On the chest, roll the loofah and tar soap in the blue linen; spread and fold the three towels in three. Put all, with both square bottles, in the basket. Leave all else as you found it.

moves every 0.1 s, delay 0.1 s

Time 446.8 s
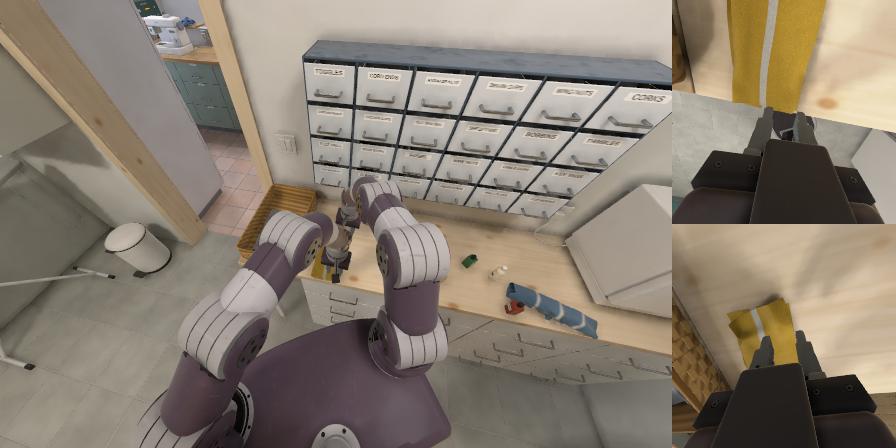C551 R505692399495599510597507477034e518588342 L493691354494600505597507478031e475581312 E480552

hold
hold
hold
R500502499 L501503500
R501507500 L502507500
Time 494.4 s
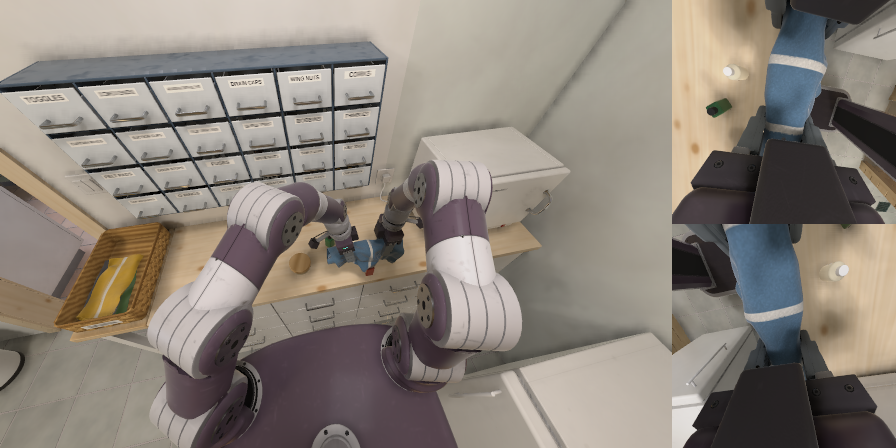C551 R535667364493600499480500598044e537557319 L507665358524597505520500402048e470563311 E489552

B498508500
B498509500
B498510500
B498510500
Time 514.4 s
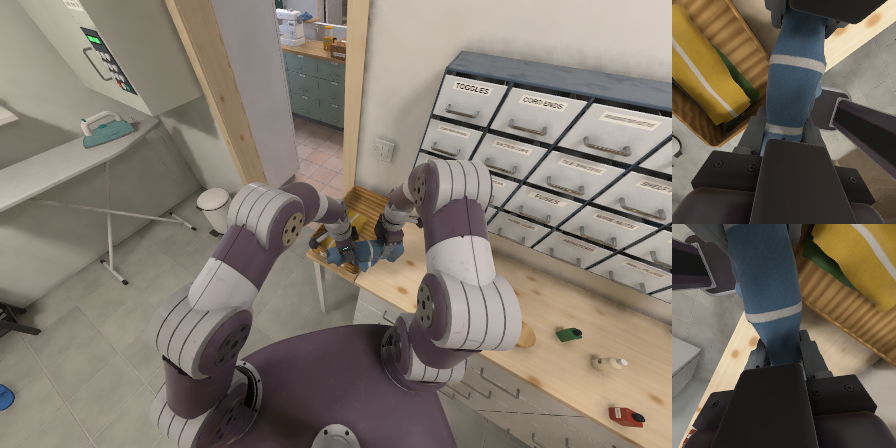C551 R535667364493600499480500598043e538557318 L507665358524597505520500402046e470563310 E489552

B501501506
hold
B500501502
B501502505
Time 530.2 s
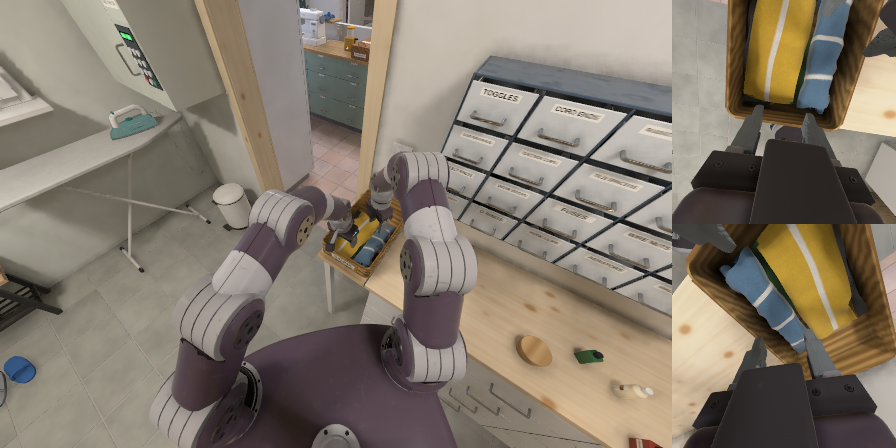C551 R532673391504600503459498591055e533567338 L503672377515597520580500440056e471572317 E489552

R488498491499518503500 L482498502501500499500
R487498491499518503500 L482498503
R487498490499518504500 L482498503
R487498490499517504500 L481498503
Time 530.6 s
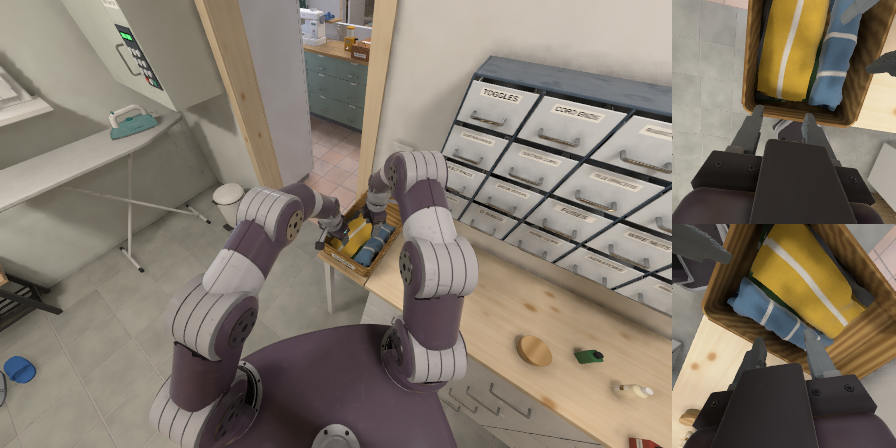C551 R528672388500600502483498598055e532566337 L496671378516596521580500440056e468571318 E489552

R487499491499517503500 L481499502
R487499491500517503500 L481499503501500500500
R486498491500518503500 L481499503
R486498491499518503500 L481499503
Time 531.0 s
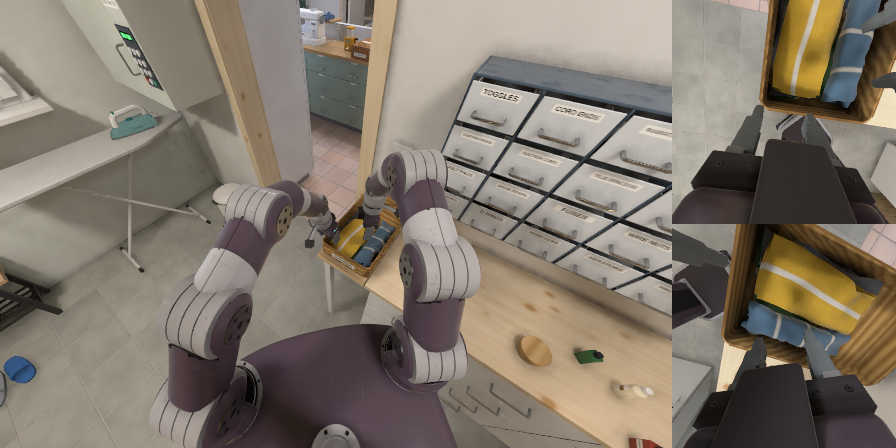C551 R521672384495600502514499599055e530564335 L487671380516596522580500440056e462570319 E489552

R486499491499517504500 L480499503501499499500
R486499492500517504500 L480499503
R486499492501517503500 L480499503
R485499492501518503500 L480499503501500500500
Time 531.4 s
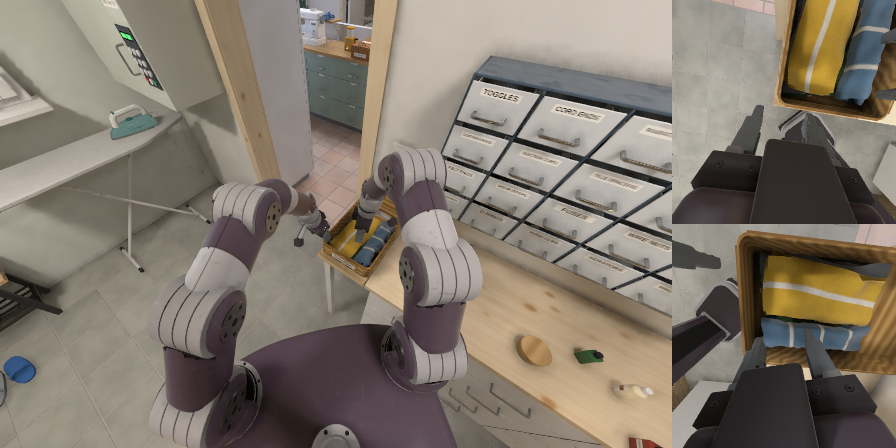C551 R516672381491600503536500593055e529563334 L480671382517596523581500441056e459569319 E489552

R484500492501518503500 L480499504
R484500493502517503500 L479500504501499500500
R485500493502517503500 L479500504501499499500
R485499493502518503500 L479499504
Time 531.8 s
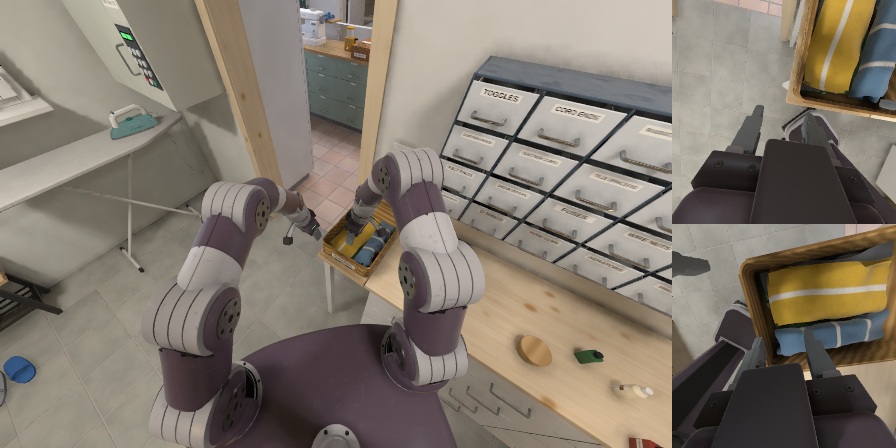C551 R509672378488599509563501578055e525561330 L470672384518595524581500441056e452570320 E489552

R484499493503518502500 L478499504501499500500
R484500493503517502500 L479500504501499500500
R483500493504517502500 L479500504501499499500
R483500494504518502500 L478500504501499499500
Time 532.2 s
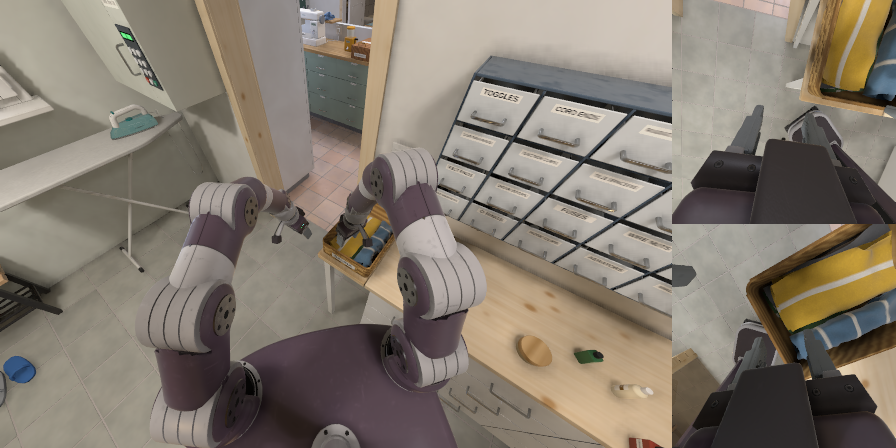C551 R503673376488598516580500560055e522559328 L462672387518595525581500442056e448570321 E489552

R483501494504518502500 L478500505502499500500
R484501494504518502500 L478500505502499500500
R484501494504518502500 L478500505501499499500
R484500494504517502500e487502492 L479500504501499499500
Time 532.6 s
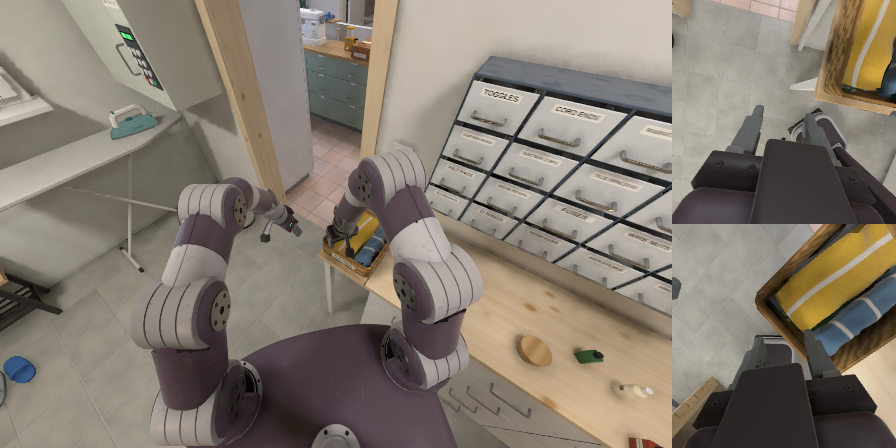C551 R495673373492596526594499533055e515558325 L451672389519594527582500443056e441572322 E489552

R488500495504513502500e491504491 L484500502501499500500e494502501
R493500496503509501500e497503496 L489499501e494501502
R497499498 L495499501
hold
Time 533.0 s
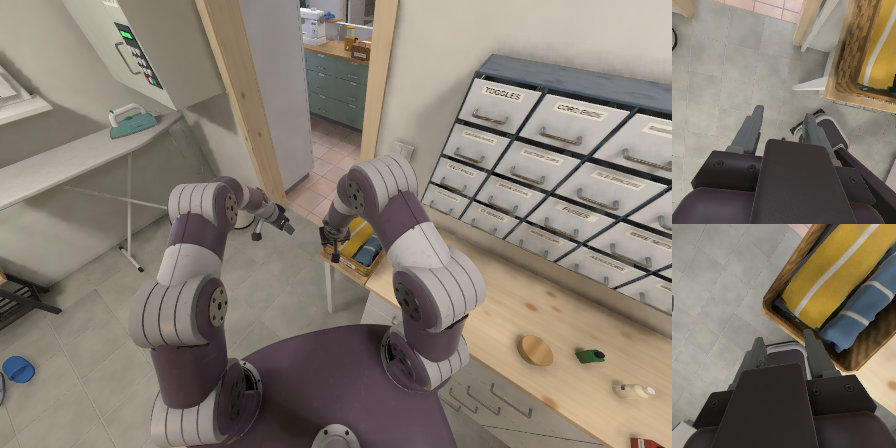C551 R491672372494595531598500520055e513558322 L446671391519594528583500444056e439571323 E489552

hold
hold
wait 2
R501500498
Re502503497 Le500500501
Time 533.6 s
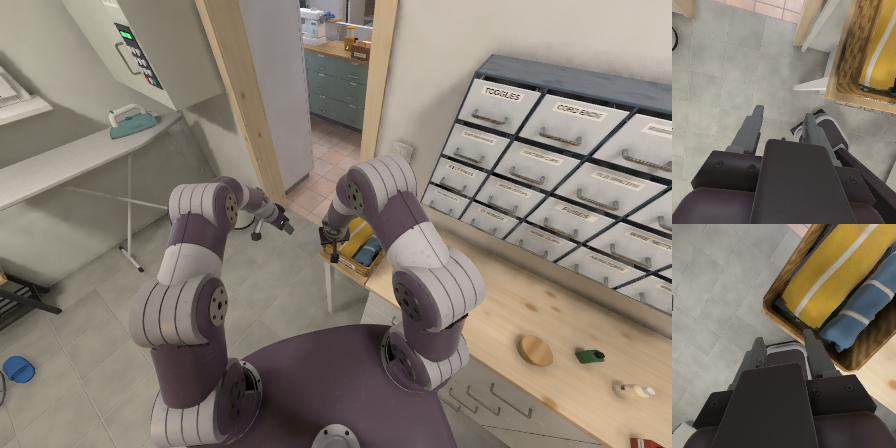C551 R491673372494595531598500520055e512558322 L446671391519594528583500444056e438572323 E489552

hold
R500499498
hold
hold
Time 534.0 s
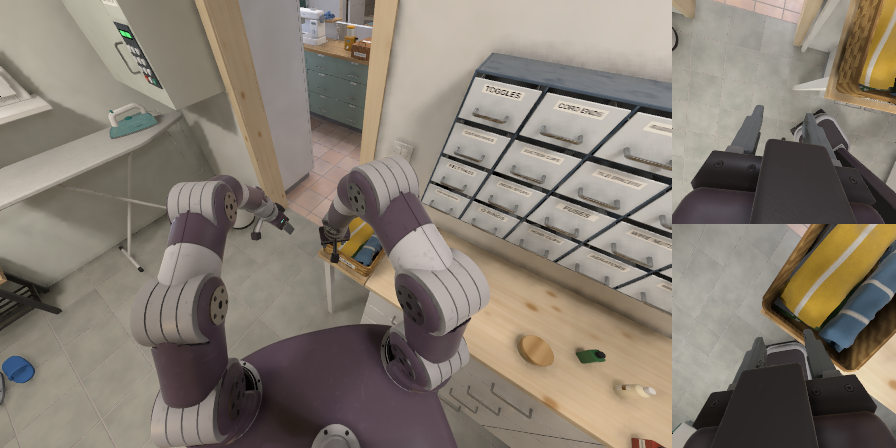C551 R491672372494595531598500520055e513558321 L446671391519594528583500444056e438571323 E489552

B500500498
B498498490
B495495480
B492492469
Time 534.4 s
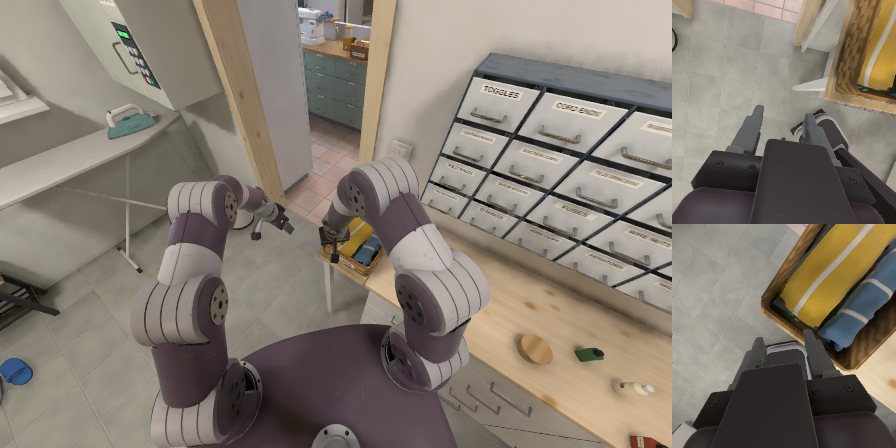C551 R491672372494595531598500520055e515558320 L446671391519594528583500444056e441571323 E489552

R503499498 B489490458
B487488449
B485486441
B483484434
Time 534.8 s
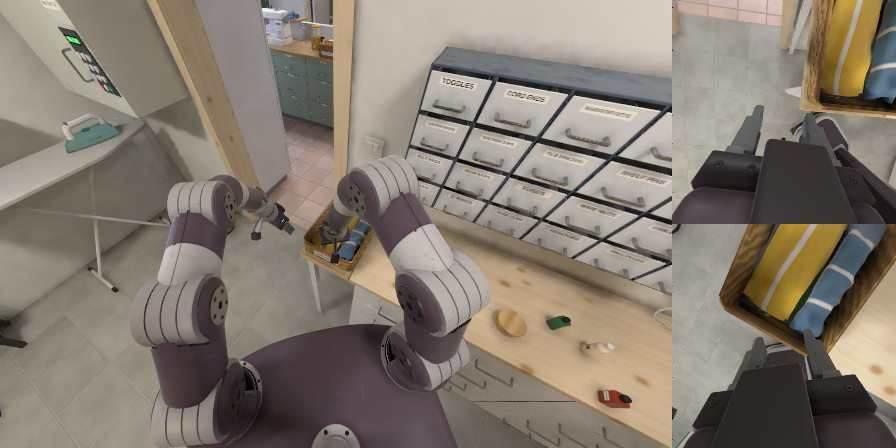C551 R491672372494595531598500520055e513558320 L446671390519594528583500444056e439571323 E489552

B482483428
B481483424
B480483423
B480482422
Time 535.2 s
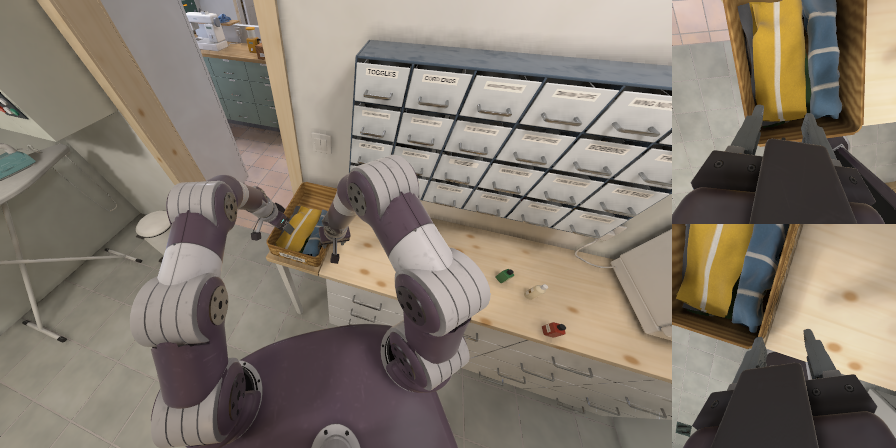C551 R491672372494595531598500520055e513558320 L446671390519594528583500444056e438571322 E489552

B481482423
B481483426
B482484430
B484485436
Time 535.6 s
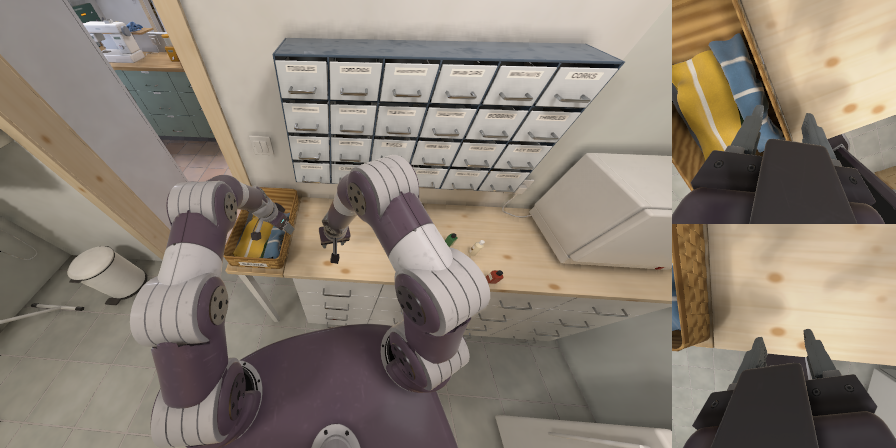C551 R491672372494595531598500520055e512558321 L445671391519594528583500444056e438571323 E489552

B485486442
B487488450
B490490459
B493493469
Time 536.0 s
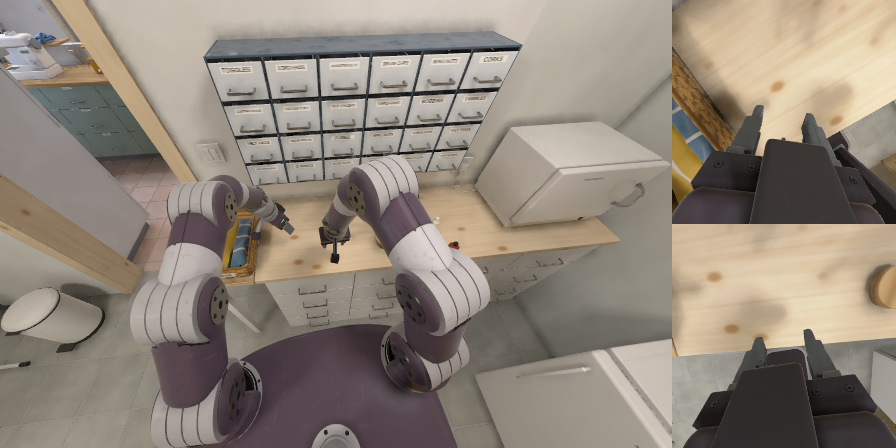C551 R491672372494595531598500520055e513558321 L445671391519594528583500444056e439571324 E489552

B495495479
B497498491
B499496498
B500490501
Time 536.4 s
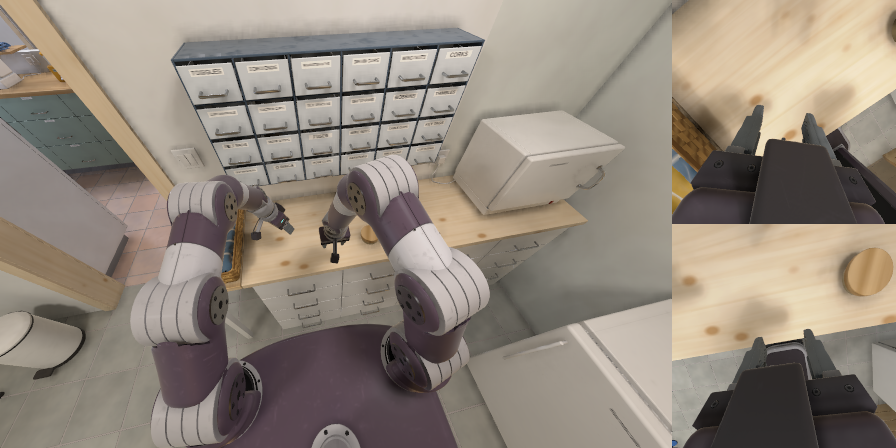C551 R491672372494595531598500520055e513558321 L445671391519594528583500444056e438571323 E489552

B501481501
B500472500
B500464500
B500457500
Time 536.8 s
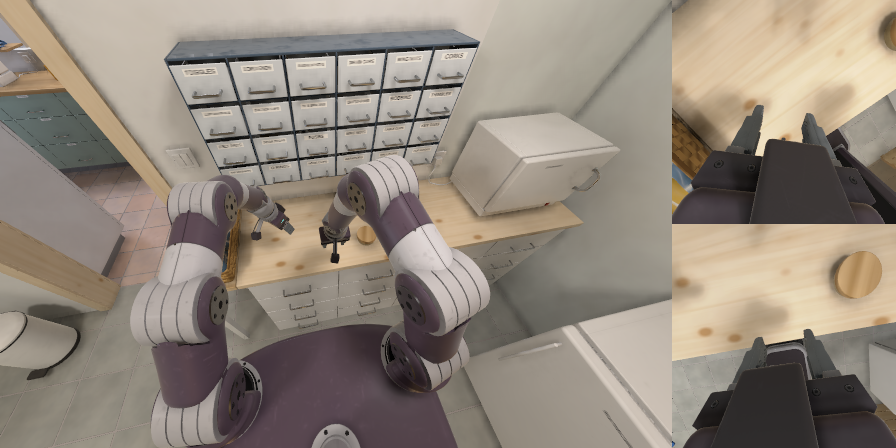C551 R492672372494595531598500520055e516558321 L447671391519594528583500444056e442571323 E489552

B500451500
B500444500
B500439500
B500436500
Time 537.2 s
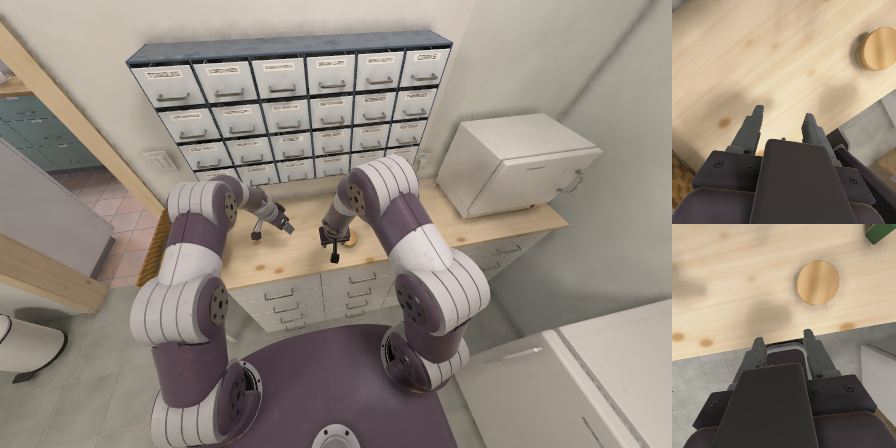C551 R491672372494595531598500520055e517558322 L446671391519594528583500444056e443571324 E489552

B500432500
B500430500
B500431500
B500432500
